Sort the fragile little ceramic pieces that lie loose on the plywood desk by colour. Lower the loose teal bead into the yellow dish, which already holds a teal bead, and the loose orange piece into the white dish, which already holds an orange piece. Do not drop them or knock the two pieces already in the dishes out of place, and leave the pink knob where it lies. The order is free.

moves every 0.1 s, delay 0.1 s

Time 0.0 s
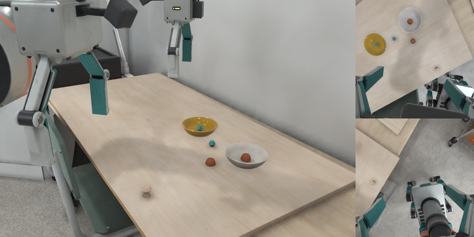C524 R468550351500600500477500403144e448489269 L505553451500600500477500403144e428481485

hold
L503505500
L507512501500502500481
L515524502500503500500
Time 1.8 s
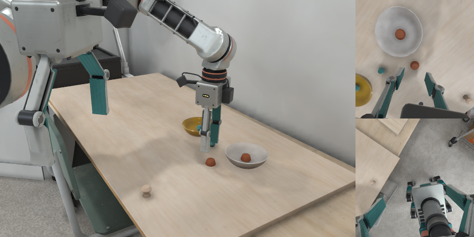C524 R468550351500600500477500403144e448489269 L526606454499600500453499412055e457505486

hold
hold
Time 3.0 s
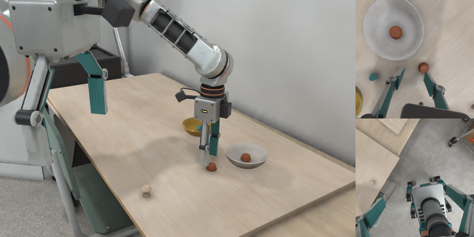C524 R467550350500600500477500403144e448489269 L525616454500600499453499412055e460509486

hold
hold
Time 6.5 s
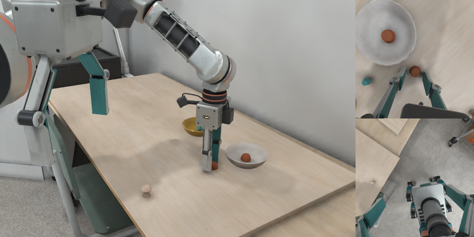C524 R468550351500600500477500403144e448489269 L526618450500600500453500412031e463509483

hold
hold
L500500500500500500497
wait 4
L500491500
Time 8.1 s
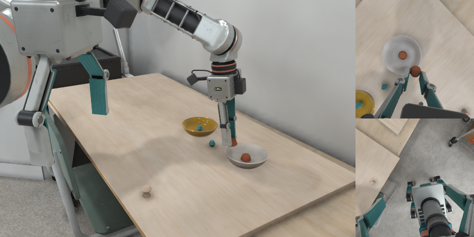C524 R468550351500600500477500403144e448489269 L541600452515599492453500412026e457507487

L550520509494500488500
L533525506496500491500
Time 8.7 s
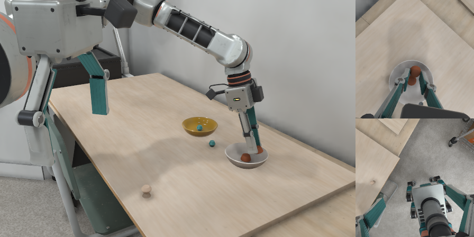C524 R468550351500600500477500403144e448489269 L557608455527595485453500412026e463515485

hold
L500501500
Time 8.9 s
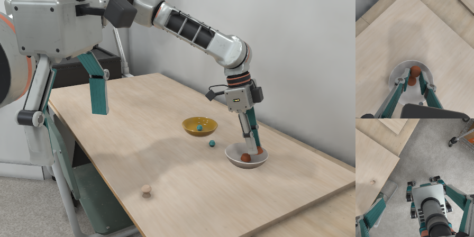C524 R468550351500600500477500403144e448489269 L556609455527595485453500412026e463515485

hold
L500504500
L501510501
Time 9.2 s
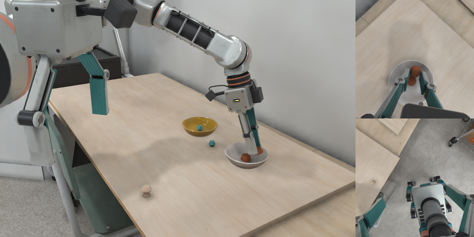C524 R468550351500600500477500403144e448489269 L556609455527595485453500412026e463515485

L501515501
L501518501
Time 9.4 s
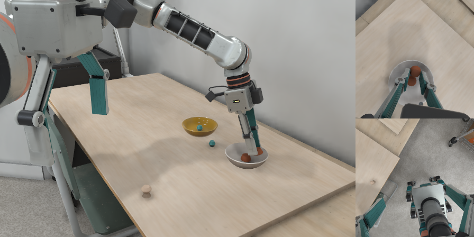C524 R468550351500600500477500403144e448489269 L556610455527595485453500412026e464516485

L500516501
L500512500
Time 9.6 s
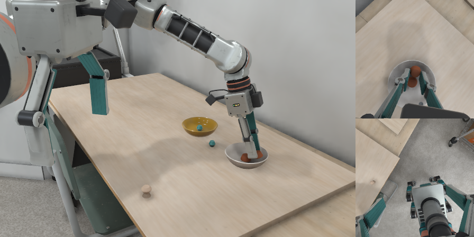C524 R468550351500600500477500403144e448489269 L557613455527595485453500412026e464517484

L500508500
hold
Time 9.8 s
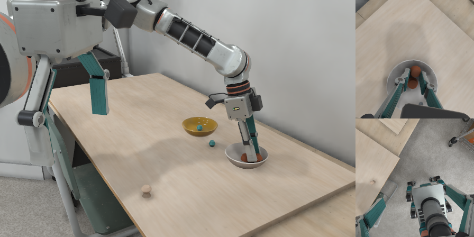C524 R468550351500600500477500403144e448489269 L557615455527595485453500412026e465518484

hold
hold
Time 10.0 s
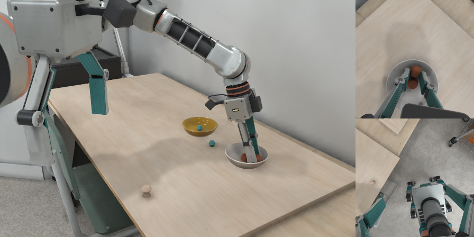C524 R467550351500600500477500403144e448489269 L557616455528595485453500412026e465518484

L500501500
L500500500500500501507
hold
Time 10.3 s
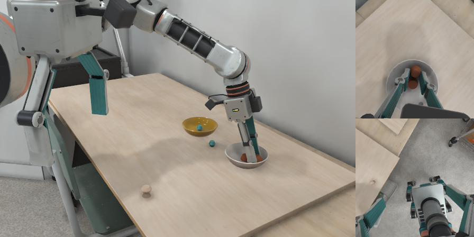C524 R468550351500600500477500403144e448489269 L557616455528595485453500412026e465518484

hold
hold
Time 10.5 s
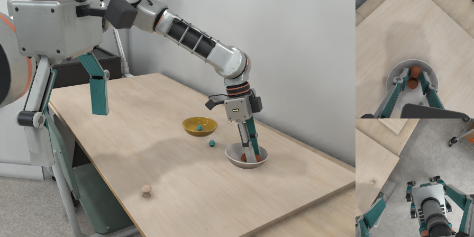C524 R468550351500600500477500403144e448489269 L557616455527595485453500412033e465518484

hold
hold
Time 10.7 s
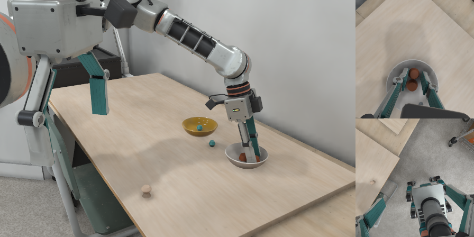C524 R468550351500600500477500403144e448489269 L557616455527595485453500412033e465518484

hold
L498492501
L495483502
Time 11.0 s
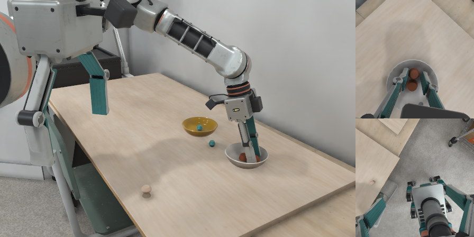C524 R468550351500600500477500403144e448489269 L557616455527595485453500412033e465518484

L490470506502502502500
L484462512503504504507
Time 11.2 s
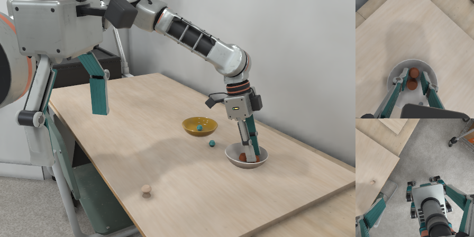C524 R468550351500600500477500403144e448489269 L556612456527595485453500412033e463516485

L473462524506508508500
L462469535508511511513
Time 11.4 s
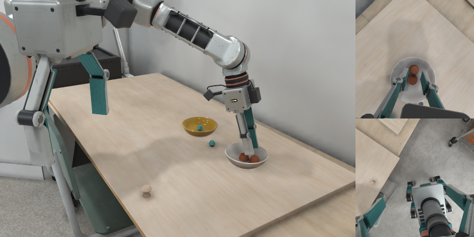C524 R468550351500600500477500403144e448489269 L554608457525596486451500413033e462515486

L454481545509513514500
L451494550510514515500
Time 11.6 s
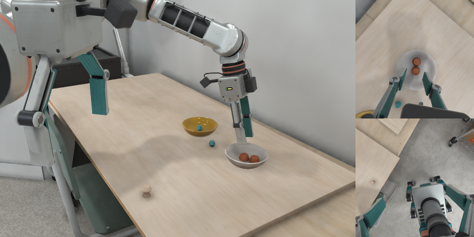C524 R468550351500600500477500403144e448489269 L549602462520597489446501416046e458513489

L453508549509513515500
L458519544508511513500
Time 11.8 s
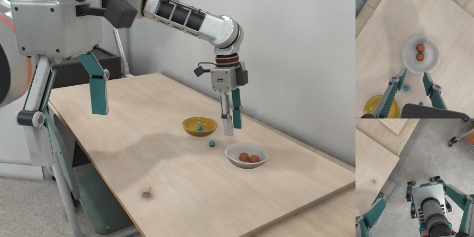C524 R468550351500600500477500403144e448489269 L541600470512599493440501420046e454513491

L470525531506508509500
L483525517
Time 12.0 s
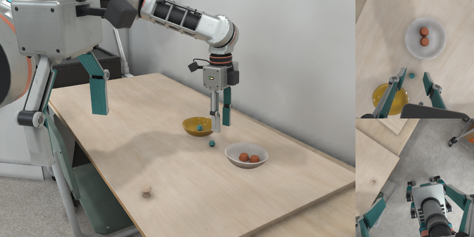C524 R468550351500600500477500403144e448489269 L534602477504600497434500424046e451515494

L493518506
hold
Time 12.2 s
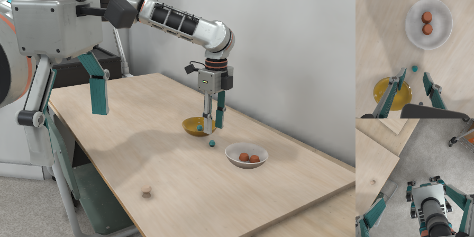C524 R468550351500600500477500403144e448489269 L530606481501600499432500427046e450517495

hold
hold
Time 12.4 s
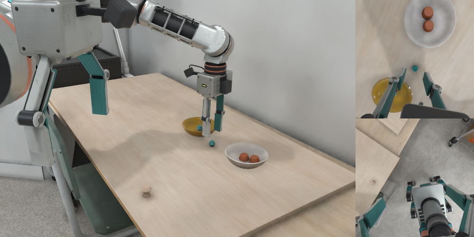C524 R468550351500600500477500403144e448489269 L530609481500600500432500427046e451517495

hold
L500506500e503504500
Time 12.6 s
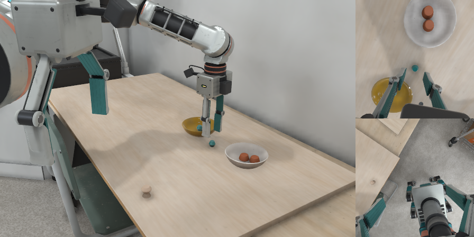C524 R468550351500600500477500403144e448489269 L530609481500600500432500427046e451517495

L500513500e503506500
L500520500e505509500
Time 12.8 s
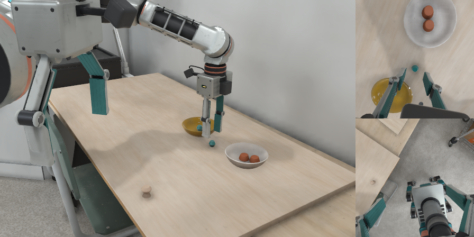C524 R468550351500600500477500403144e448489269 L530610481500600500432500427046e451517495

L500524500
L500521500
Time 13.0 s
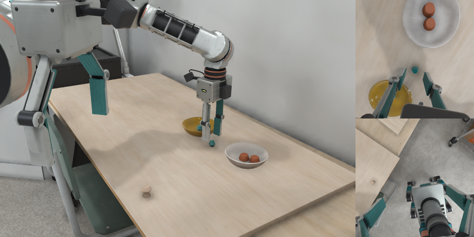C524 R468550351500600500477500403144e448489269 L530613481500600500432500427046e452519495

L500517500
hold
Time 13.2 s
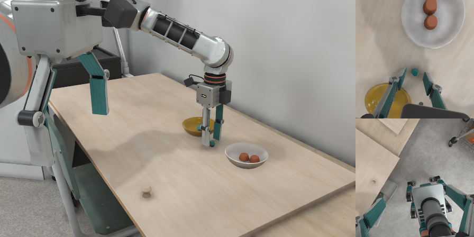C524 R468550351500600500477500403144e448489269 L530617481500600500432500427046e453520494

hold
L500501500
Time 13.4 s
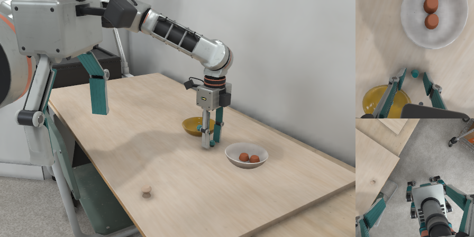C524 R468550351500600500477500403144e448489269 L530618481500600500432500427046e453520494

L500500500500500500473
hold
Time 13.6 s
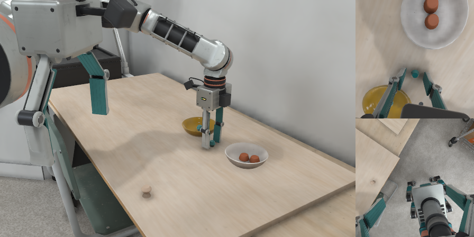C524 R468550351500600500477500403144e448489269 L530618481500600500432500427046e453521494

hold
hold
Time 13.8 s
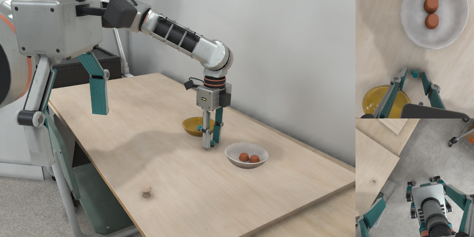C524 R468550351500600500477500403144e448489269 L530618482500600500432500427021e453521494

hold
hold
L500500500500500500497
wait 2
L500491500
